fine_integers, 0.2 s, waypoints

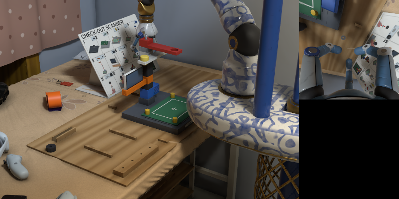R 565 -203 178, -1 0 -100, 97 -23 -1, 33, tips 0 -28 133, 20 11 132, -19 11 132. Base. Camera -429 1369 829, 48 -77 -42, -85 -53 -1
56525,-20271,17799,-24527,-19433,121,3269,0,-2799,13309,1952,1141,13199,-1945,1120,13204,0,0,0

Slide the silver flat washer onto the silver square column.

55967,-21290,14773,-24731,-19280,82,3356,0,-2409,13219,2073,1246,13233,-2165,1204,13260,25,-4,1
